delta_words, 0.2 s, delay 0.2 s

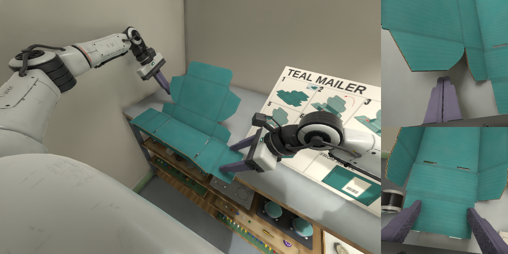R 140 406 239, -43 86 27, 54 0 84, 90. L -106 342 585, 46 89 2, -52 30 -80, 0. Base. Head 28 46. Camera 1225, 0 72 70, 100 0 0

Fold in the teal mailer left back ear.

R left 70 up 36 away 30 tipaway 1 cw 1 tipleft 1 L right 0 open 5 B500500500
